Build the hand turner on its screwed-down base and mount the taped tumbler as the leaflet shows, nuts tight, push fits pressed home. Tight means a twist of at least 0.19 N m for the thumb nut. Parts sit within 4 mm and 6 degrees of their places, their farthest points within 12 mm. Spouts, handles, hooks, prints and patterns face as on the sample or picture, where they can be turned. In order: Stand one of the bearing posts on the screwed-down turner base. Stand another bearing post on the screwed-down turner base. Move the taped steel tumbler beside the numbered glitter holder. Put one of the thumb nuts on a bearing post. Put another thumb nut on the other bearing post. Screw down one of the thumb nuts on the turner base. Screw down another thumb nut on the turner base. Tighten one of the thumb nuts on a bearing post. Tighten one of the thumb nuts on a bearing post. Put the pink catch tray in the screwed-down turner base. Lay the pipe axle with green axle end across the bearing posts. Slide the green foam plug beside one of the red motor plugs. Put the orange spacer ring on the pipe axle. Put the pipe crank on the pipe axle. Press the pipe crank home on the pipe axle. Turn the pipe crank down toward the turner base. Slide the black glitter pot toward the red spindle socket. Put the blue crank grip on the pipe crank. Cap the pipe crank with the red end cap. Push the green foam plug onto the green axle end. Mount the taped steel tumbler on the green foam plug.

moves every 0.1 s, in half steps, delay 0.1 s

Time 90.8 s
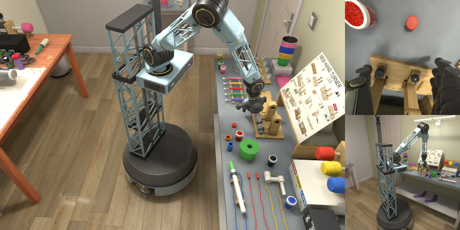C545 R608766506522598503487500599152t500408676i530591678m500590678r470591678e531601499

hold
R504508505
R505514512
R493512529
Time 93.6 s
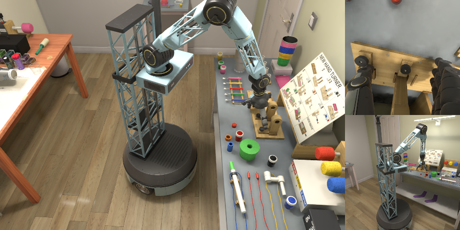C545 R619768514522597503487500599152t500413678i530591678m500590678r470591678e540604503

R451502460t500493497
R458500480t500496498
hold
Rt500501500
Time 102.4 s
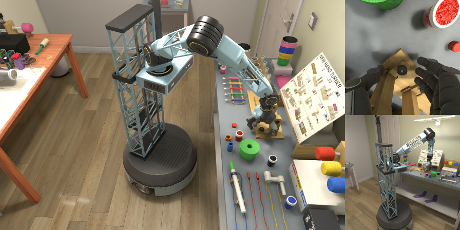C545 R616769491513599511434500575074t500444676i530542678m500541678r470542678e525619476

Rt500511500i500489500m500490500r500489500
Rt500511500i500495500m500495500r500495500
Rt500512500i500496500m500497500r500496500
Rt500512500
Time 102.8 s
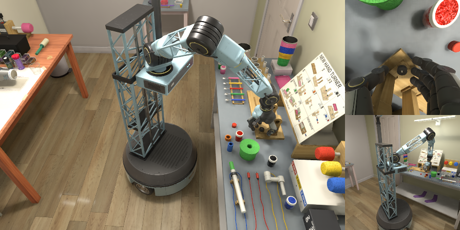C545 R616769491513599511434500575053t500456676i530533678m500532678r470533678e525619476

Rt500507500i500501500m500501500r500501500
Ri500497500m500497500r500497500
Rt500510498i500493499m500493499r500493499
Rt500502500i500499500m500499500r500499500
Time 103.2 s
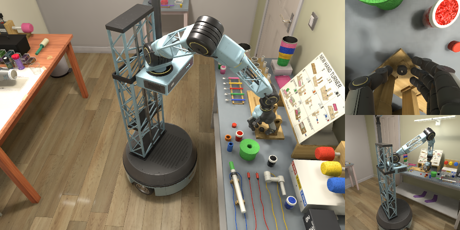C545 R616769491513599511434500575043t500463676i530530678m500529678r470530678e525619476

Rt500504500r500501500
R499500498t500503501i500499501m500499501r500499501
R499502498500498500500i500496501m500496501r500496501
R499502498t500504500
Rt500505500i500495500m500495500r500495500
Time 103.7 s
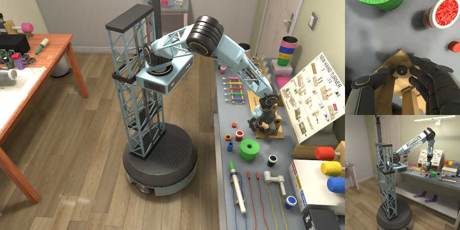C545 R615769491513599511434500575035t500469676i530527678m500527678r470527678e525619476

Rt500505500i500494500m500494500r500494500
Rt500505500i500494499m500494499r500494499
Rt500499500i500494500m500494500r500494500
Rt500499500i500494500m500493500r500494500
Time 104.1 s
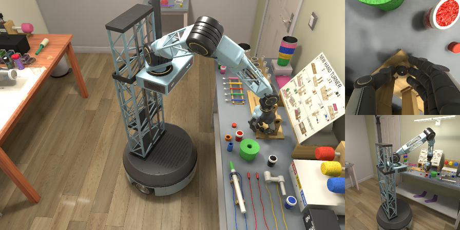C545 R615769491513599511434500575028t500472676i530521678m500523679r470521678e525619475

R500502500500502500500m500499499r500495500
R502502499500506500500i500495500r500494500
R502504499500514500500t500509498i500497499m500493498r500497499
R500502500500522500500t500520493i500492496m500487496r500492496
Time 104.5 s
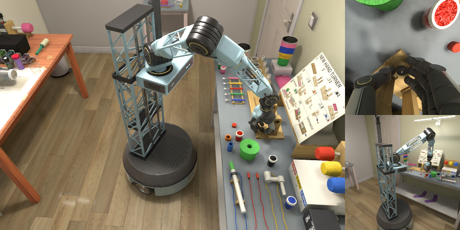C545 R615769491513599511436499577029t500471676i530515678m500523678r470515678e525619476

R500500500499532498500t500529488i500488494m500481494r500488494
R500502500499542498500t500526488i500489495
R498502504499552498500t500523490m500479494
R498502507500556500500t500523490i500496499m500476492r500496499
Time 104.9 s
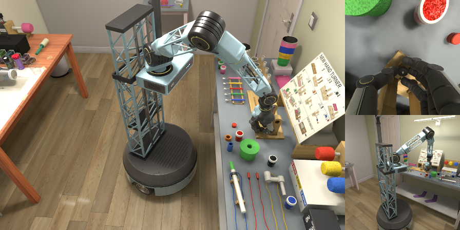C545 R615769490515599508456499590022t500479674i530504673m500524679r470504673e529614482

R498500507499558498500t500522490r500498500
R498500507497556500500t500523490i500498500m500476492r500498500
R498500507497554500500i500498500m500475492r500498500
R499500506498552501500
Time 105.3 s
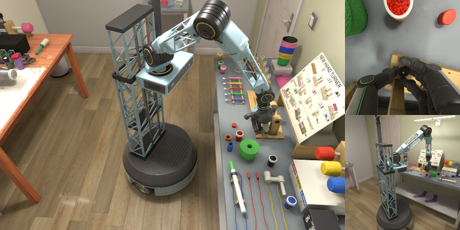C545 R615769490517598502493500600020t500480674i530501672m500524679r470501672e535607494

R499500506500538500500
Ri500498500m500473491r500499500
hold
R501500504498500501500
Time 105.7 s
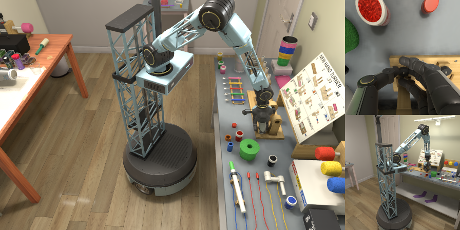C545 R615769490518598498515499599020t500481674i530499672m500524679r470500672e538605499

hold
hold
Rt500515494m500482495
Rt500504499m500495499
Rt500499500i500501500m500501500r500501500
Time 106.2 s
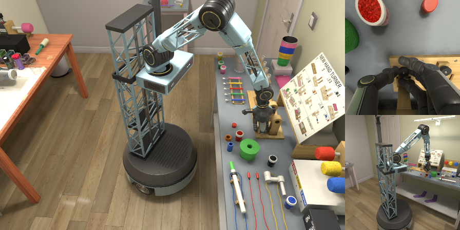C545 R615769490517598498515499599021t500480674i530498672m500524679r470499672e538605499

hold
Rt500500499i500502500m500501500r500502500
Ri500502500m500501500r500502500
Rt500498499i500504500m500504499r500504500
